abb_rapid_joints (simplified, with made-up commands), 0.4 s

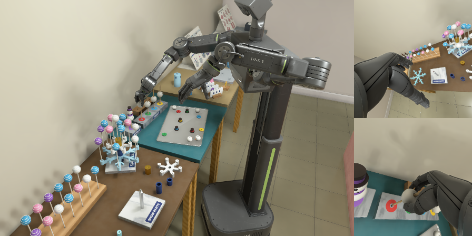R joints 79 29 -114 67 54 -72 118, 615 -279 139, 0 0 -100, 47 -88 0, 31, tips 12 18 104, 20 62 105, 5 62 105, -8 36 47, -19 35 43. L joints 19 114 2 118 103 -64 29, 428 376 532, 0 0 -100, -100 0 0, 81, tips 13 10 103, 18 -89 104, 3 -90 105, -11 -90 102, -24 -88 86. Torso joints 891. Base. Camera 638 1276 1058, -13 -82 -56, -99 16 0
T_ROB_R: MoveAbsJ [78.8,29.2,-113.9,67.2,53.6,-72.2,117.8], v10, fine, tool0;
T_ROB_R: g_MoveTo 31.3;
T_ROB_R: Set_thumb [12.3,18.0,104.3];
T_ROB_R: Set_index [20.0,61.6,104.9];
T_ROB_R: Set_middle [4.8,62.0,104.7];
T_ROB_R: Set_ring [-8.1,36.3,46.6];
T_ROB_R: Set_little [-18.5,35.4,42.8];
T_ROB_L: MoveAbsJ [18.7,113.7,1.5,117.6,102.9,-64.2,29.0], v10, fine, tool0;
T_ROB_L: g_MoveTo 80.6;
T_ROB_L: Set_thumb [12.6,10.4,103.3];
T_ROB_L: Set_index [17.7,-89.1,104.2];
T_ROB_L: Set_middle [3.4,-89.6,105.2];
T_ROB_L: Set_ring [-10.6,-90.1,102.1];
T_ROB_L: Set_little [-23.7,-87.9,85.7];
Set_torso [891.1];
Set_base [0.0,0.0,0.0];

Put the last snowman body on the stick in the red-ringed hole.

T_ROB_R: MoveAbsJ [78.4,29.0,-113.9,66.8,53.3,-71.9,117.9], v10, fine, tool0;
T_ROB_R: g_MoveTo 16.4;
T_ROB_R: Set_thumb [13.2,36.2,100.0];
T_ROB_R: Set_index [19.6,53.5,103.0];
T_ROB_R: Set_middle [4.5,52.2,102.2];
T_ROB_R: Set_ring [-8.2,36.4,46.4];
T_ROB_R: Set_little [-18.3,35.5,42.9];
